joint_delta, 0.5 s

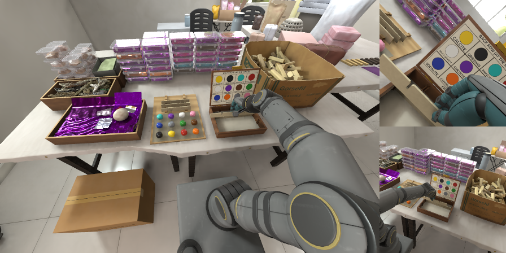R joints -12 -23 -35 127 7 31 -28, 410 -119 97, 13 0 -99, 99 -4 13, 0, tips 12 36 104, 20 45 105, 5 45 104. Torso joints 309. Base. Camera 14 148 525, 62 -9 -78, -14 -99 0

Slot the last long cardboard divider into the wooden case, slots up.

R459505387505538489391500t506536475i496481489m498481488 B500500500
